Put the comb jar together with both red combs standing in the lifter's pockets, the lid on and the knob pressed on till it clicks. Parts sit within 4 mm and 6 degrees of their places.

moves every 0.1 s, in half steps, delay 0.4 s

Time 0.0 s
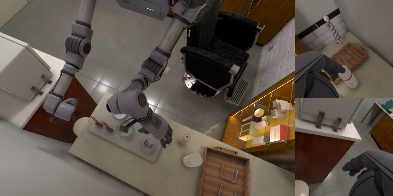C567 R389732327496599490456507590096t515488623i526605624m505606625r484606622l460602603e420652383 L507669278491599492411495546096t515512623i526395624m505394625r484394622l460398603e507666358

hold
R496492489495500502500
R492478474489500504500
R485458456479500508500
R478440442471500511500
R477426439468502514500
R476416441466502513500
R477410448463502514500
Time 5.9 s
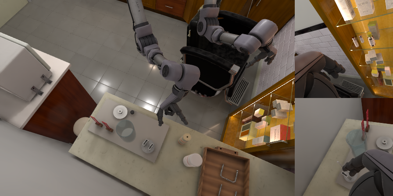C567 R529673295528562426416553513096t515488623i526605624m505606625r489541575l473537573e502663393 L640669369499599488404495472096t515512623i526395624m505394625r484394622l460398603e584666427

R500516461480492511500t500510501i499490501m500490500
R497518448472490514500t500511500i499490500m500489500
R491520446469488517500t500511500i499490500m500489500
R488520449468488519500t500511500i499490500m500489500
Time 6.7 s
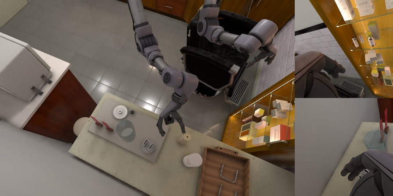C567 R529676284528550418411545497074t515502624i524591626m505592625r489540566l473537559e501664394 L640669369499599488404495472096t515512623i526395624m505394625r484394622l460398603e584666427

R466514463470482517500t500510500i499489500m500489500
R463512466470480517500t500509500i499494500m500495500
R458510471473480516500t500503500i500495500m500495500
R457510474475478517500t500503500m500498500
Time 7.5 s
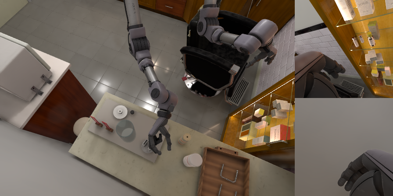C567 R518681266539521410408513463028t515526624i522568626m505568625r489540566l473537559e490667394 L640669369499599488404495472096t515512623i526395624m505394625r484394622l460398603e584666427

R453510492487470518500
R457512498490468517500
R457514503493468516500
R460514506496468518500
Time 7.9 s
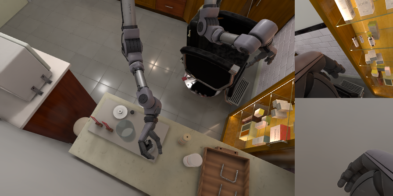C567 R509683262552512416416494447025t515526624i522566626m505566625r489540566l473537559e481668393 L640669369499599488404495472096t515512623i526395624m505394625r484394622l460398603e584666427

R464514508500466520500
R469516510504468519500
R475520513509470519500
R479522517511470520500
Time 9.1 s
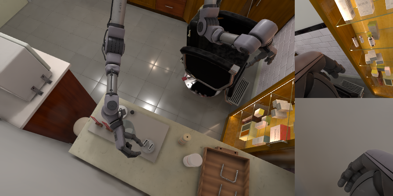C567 R492695270584542467475477406024t515527624i522566625m505566625r489540566l473537559e460660387 L640669369499599488404495472096t515512623i526395624m505394625r484394622l460398603e584666427

R518518519518484519500
R513512515513488515500
R508506508508492508500
R503502503503496503500
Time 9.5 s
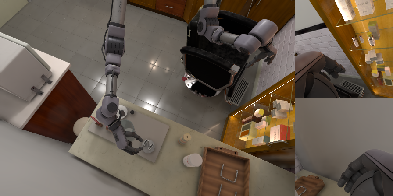C567 R493701276581558489494490401024t515527624i522566625m505566625r489540566l473537559e462656384 L640669369499599488404495472096t515512623i526395624m505394625r484394622l460398603e584666427

R502500501
hold
hold
hold
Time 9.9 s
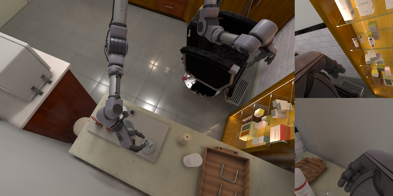C567 R496704279575567502504500400024t515527624i522566625m505566625r489540566l473537559e465654381 L640669369499599488404495472096t515512623i526395624m505394625r484394622l460398603e584666427

R512504499t500503500i500497500m500497500
R524510500t500505500i500495500m500495500
R530512502m500495500
R525510502t500504500i500495500m500495500
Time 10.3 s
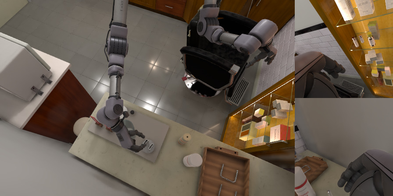C567 R496704279574567503504500400024t515527624i522566625m505566625r489540566l473537559e466654381 L640669369499599488404495472096t515512623i526395624m505394625r484394622l460398603e584666427

R514506502t500504500i500495500m500495500
R507502499t500504500i500495500m500495500
Rt500504500i500495500m500494500
Rt500504500i500495500m500494500
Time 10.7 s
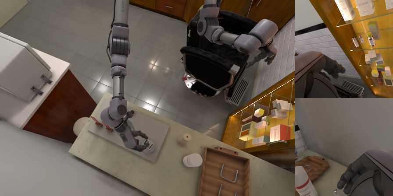C567 R500706280574567503504500400015t515532624i522562625m505561625r489540566l473537559e468654381 L640669369499599488404495472096t515512623i526395624m505394625r484394622l460398603e584666427

Rt500504500i499495500m500495500
Rt500501499i500499499m500499499
Rt500506498i500498499m500497498r500500499l500501499
Rt501510496i500497498m500496497r500500497l500500497
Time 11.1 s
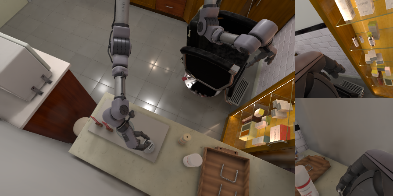C567 R502706280574567503504500400004t515536624i521556626m505555626r489540566l473537559e469654381 L640669369499599488404495472096t515512623i526395624m505394625r484394622l460398603e584666427

R497500501500502500500
R493498501500508500500i500496498m500495497r500500497l500500498
R489494506500514500500r500500497l500500498
R492494514500522500500l500500498
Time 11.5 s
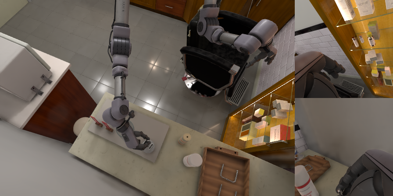C567 R502706280574567503504500400002t515537624i521554625m505553625r489540566l473538559e469654381 L640669369499599488404495472096t515512623i526395624m505394625r484394622l460398603e584666427

R496494518500528500500i500497499m500495498r500500497l500500498
R507494525501534498500
R512492527501536498500t501508498r500501497l500501498
R516496529499536497500t501509498i500496499r500501497l500501498
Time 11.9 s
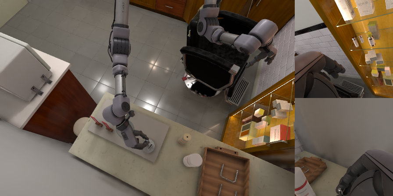C567 R500706280574567498497500400000t515538624i521553624m505553625r489540562l473537556e468659385 L640669369499599488404495472096t515512623i526395624m505394625r484394622l460398603e584666427

R516498529498536499500t501510497i500495499
R516498527500536500500r500501498l500501498
R518498528500538500500m500494497
R519500526500536500500r500502499l500501499
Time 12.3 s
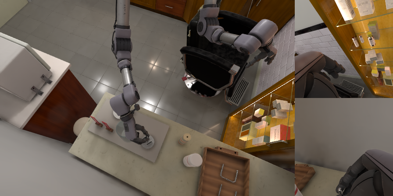C567 R501705285571567481474500404000t515538624i521553625m505553625r488541558l473538553e468671398 L640669369499599488404495472096t515512623i526395624m505394625r484394622l460398603e584666427

R518502528500536500500
R519504526500536500500
R520502524498534499500
R520502520498530499500
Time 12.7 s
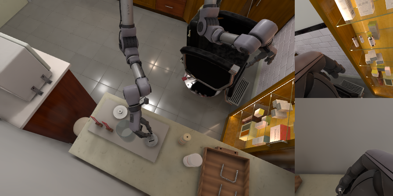C567 R504705290564567463449500414000t515538624i521553625m505553625r488542556l473539551e476679410 L640669369499599488404495472096t515512623i526395624m505394625r484394622l460398603e584666427

R518504513500524500500
R517506505500518500500
R514504502500514500500
R509502500
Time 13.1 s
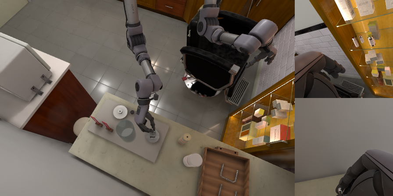C567 R508705295553567448430500429000t515538624i521553625m505553625r488543555l472539551e486682417 L640669369499599488404495472096t515512623i526395624m505394625r484394622l460398603e584666427

hold
hold
hold
hold
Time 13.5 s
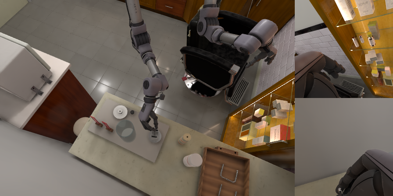C567 R511706296546567442422500438000t515538624i521553625m505553625r488543555l472539551e493682419 L640669369499599488404495472096t515512623i526395624m505394625r484394622l460398603e584666427

R502502501t501508497i500496498m500496498l500501500
R504502500t500503499i500499499m500499499
R506500501t500499500i500501500m500501500l500499500
R505500502l500499500
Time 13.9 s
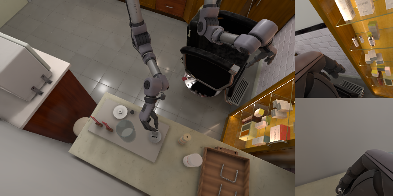C567 R511706296546567442421500438000t515538624i521553625m505553625r488543555l472539551e493682419 L640669369499599488404495472096t515512623i526395624m505394625r484394622l460398603e584666427

R500494509t500499500i500501500m500501500
R489488515i500501500m500501500
R473484516500496500500t500497500i500503500m500503500
R455486517501494503500t500493500i501509500m500508500r500499503l500499502
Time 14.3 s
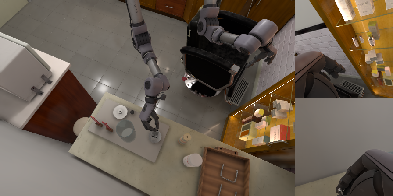C567 R512706296546567442421500438002t515537624i521554625m505554625r488543555l472539551e494682419 L640669369499599488404495472096t515512623i526395624m505394625r484394622l460398603e584666427

R432486520503490503500t500489500i501511500m500511500r500497506l500499505
R412486527503486503500t500493500r500497506l500499506
R396488528502484505500t500498500r500498506l500499505
R389492528502486505500i500501500r500500505l500500504
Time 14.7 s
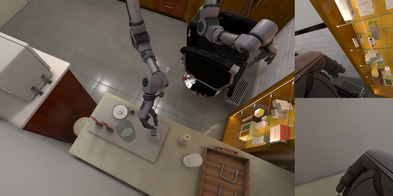C567 R508704299547567443423500437007t515534624i521556625m505556625r488543556l472539551e492683422 L640669369499599488404495472096t515512623i526395624m505394625r484394622l460398603e584666427

R393496525503486503500l500500502
R393500525503488503500r500500502
R387504522503488503500
R390508521503490503500
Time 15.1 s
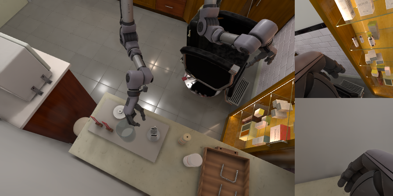C567 R490702304550570448429498430024t515527624i522566625m505566625r489540563l473538558e475686426 L640669369499599488404495472096t515512623i526395624m505394625r484394622l460398603e584666427

R387512518503490503500
R390514517503492503500
R388516516501492503500
R387518518501490503500
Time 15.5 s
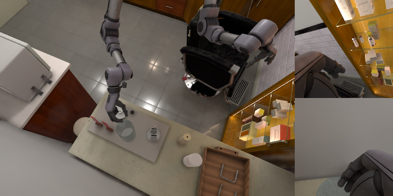C567 R467702309553572454436498424024t515528624i522566625m505566625r489540566l473538559e446681430 L640669369499599488404495472096t515512623i526395624m505394625r484394622l460398603e584666427

R392522518502488505500
R392526516504486506500
R405530513504482506500
R422534509504480506500
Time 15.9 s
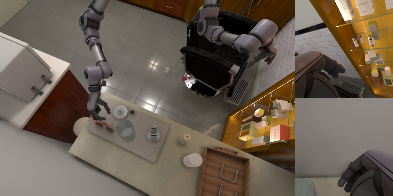C567 R444705313554573459441498419024t515528624i522566625m505566625r489540566l473538559e421666434 L640669369499599488404495472096t515512623i526395624m505394625r484394622l460398603e584666427

R448532503504482506500
R476526500504486506500
R496514498503490503500
R502506501
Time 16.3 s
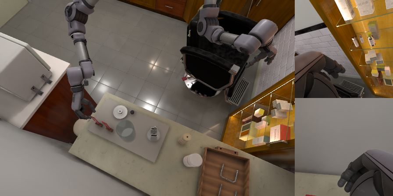C567 R425710316555576465449498414024t515528624i522566625m505566625r489540566l473538559e409652433 L640669369499599488404495472096t515512623i526395624m505394625r484394622l460398603e584666427

hold
hold
R511512496
R517522492499500502500t500504500i500496500m500496500
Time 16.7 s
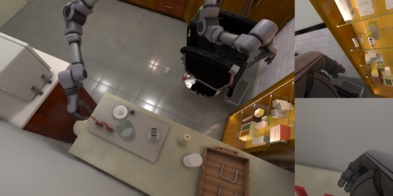C567 R419715317556578473459498409024t515528624i522566625m505566625r489540566l473538559e408649429 L640669369499599488404495472096t515512623i526395624m505394625r484394622l460398603e584666427

R521526492t500505500i500495500
R516522494m500495500
R509514495t500504500i500495500m500495500
Rt500504500i500495500m500495500
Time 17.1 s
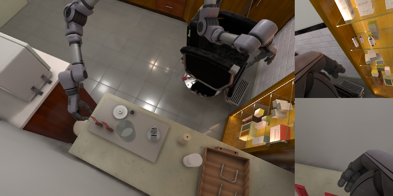C567 R420717317556579473459498409023t515528624i522566625m505566625r489540566l473538559e409650429 L640669369499599488404495472096t515512623i526395624m505394625r484394622l460398603e584666427

Rt500504500i500495500m500495500
Rt500504500i500495500m500495500
Rt500504500i500495500m500495500
Rt500504500i499495500m500495500
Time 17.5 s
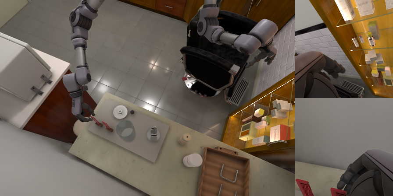C567 R423720315555579473459497409012t515533624i522560625m505560625r489540566l473538559e413656428 L640669369499599488404495472096t515512623i526395624m505394625r484394622l460398603e584666427

Rt500501500i500498500m500499500
Rt500505498i500498499m500499499
R502498501t501510496i500496498m500497497r500500497l500500498
R502486501t501512496i500495498m500495497
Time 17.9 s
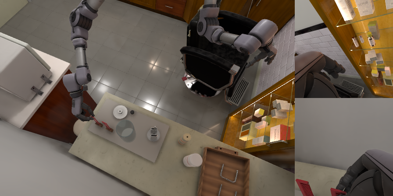C567 R423720315555579473459497409002t515537625i521554626m505554626r489540566l473538559e414656428 L640669369499599488404495472096t515512623i526395624m505394625r484394622l460398603e584666427

R500470500r500500497l500500497
R497456501i500494498r500500497
R499448502m500494498l500500498
R502454501r500500497l500500498
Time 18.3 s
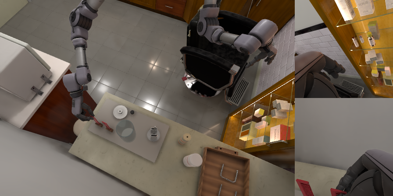C567 R423720315555579473459497409000t515538624i521554625m505554625r489540564l473538558e414656428 L640669369499599488404495472096t515512623i526395624m505394625r484394622l460398603e584666427

R502466501
R502482501500500500500r500501497l500501498
hold
hold
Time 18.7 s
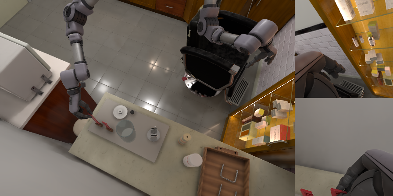C567 R422712316555579473459497409000t515539624i521553625m505554625r489540561l473538556e408650430 L640669369499599488404495472096t515512623i526395624m505394625r484394622l460398603e584666427

Rr500501498l500501498
R503498499
R517492501500498500500
R538482504498494499500
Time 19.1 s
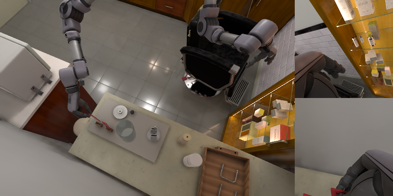C567 R423708316555579473459497409000t515539624i521554626m505553625r488541558l473539553e406646430 L640669369499599488404495472096t515512623i526395624m505394625r484394622l460398603e584666427

R564470509496492500500
R584460513494490499500
R598458521492488499500
R602460526492486499500
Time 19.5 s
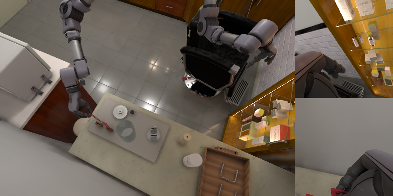C567 R425707316555579473460497408000t515539624i521554626m505553625r488542556l472539551e405646430 L640669369499599488404495472096t515512623i526395624m505394625r484394622l460398603e584666427

R605464529493484497500
R603472524493486497500
R602484502493488497500
R605492476492488499500
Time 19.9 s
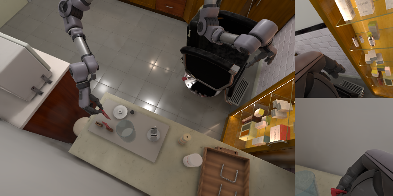C567 R440700318557578474466493406000t515539624i521554626m505553625r488542556l472539551e404645433 L640669369499599488404495472096t515512623i526395624m505394625r484394622l460398603e584666427

R605498455495490498500
R601502444496492498500
R600504437496492498500
R595506433496494500500
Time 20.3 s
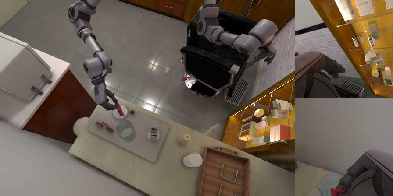C567 R464694322561576475475488404000t515539624i521554626m505553625r488542556l472539551e411655435 L640669369499599488404495472096t515512623i526395624m505394625r484394622l460398603e584666427

R594506432496494500500
R589508432
R585508431498496499500
R579508436497496501500
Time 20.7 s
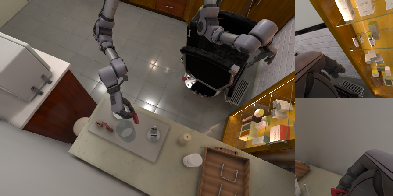C567 R486694310563574477481485403000t515539624i521554626m505553625r488542556l472539551e438675426 L640669369499599488404496472096t515512623i526395624m505394625r484394622l460398603e584666427

R558506453497498501500
R539504467
R518502484500500500500
hold
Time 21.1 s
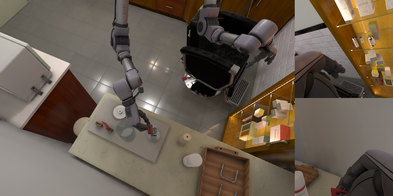C567 R504696296564573478485484403000t515539624i521554626m505553625r488542556l472539551e463679412 L640669369499599488404496472096t515512623i526395624m505394625r484394622l460398603e584666427

hold
hold
hold
hold
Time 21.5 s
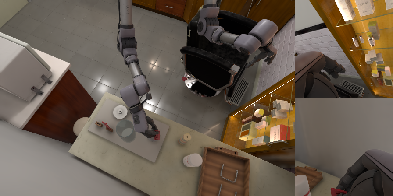C567 R511696290564574478486483403000t515539624i521554626m505553625r488542556l472539551e474677405 L640669369499599488404495472096t515512623i526395624m505394625r484394622l460398603e584666427

R498500499
Rt502510496r500501500l500501499
R498500499
hold
hold
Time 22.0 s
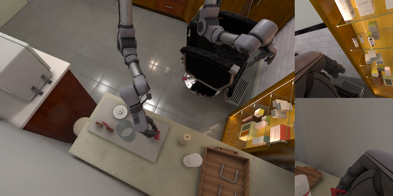C567 R511696290564574478486483403000t515539624i521554626m505553625r488542556l472539551e474677405 L640669369499599488404495472096t515512623i526395624m505394625r484394622l460398603e584666427

R497498501497496501500
R497498503497492503500
R495498507497488503500
R494498508497486503500
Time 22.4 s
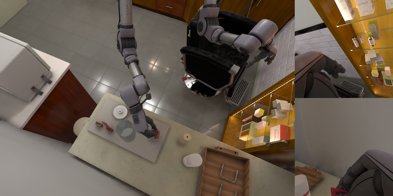C567 R511696290564574478486483403000t515539624i521554626m505553625r488543556l472540550e474677405 L640669369499599488404495472096t515512623i526395624m505394625r484394622l460398603e584666427

R492500508497488503500
R496502505499492502500
hold
R500500500500498500500
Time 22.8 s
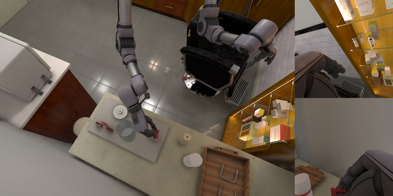C567 R510696291564574480492480402000t515539624i521554626m505553625r488543556l472540550e472676405 L640669369499599488404495472096t515512623i526395624m505394625r484394622l460398603e584666427

hold
hold
R500500500502500501500
R500500500504502502500
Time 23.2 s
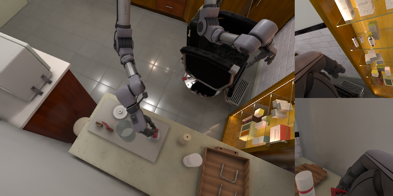C567 R510696292564575482497479402000t515539624i521554626m505553625r488543556l472540550e469676405 L640669369499599488404495472096t515512623i526395624m505394625r484394622l460398603e584666427

R500500500507502503500
R500500500511502505500
R500500500511502505500
R500500500509502504500
R499500502507500503500
